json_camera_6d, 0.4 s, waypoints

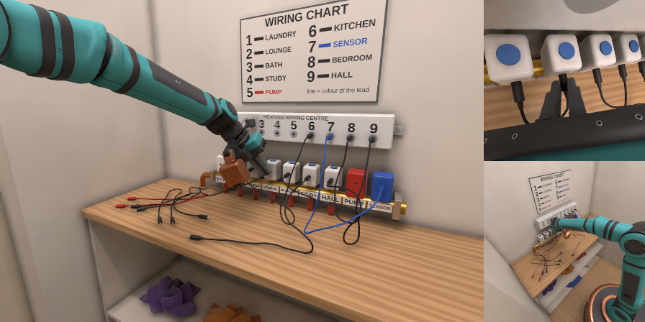R 75 28 838, 61 70 37, 75 -36 -56, 12. Camera 366, -2 -97 -25
{"arm": {"position": [0.075, 0.028, 0.838], "rotation": [0.254, -0.622, 0.741, 0.747, -0.361, -0.558], "gripper": 0.012}}

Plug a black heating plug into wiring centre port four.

{"arm": {"position": [0.073, 0.028, 0.837], "rotation": [0.244, -0.630, 0.737, 0.748, -0.362, -0.556], "gripper": 0.022}}
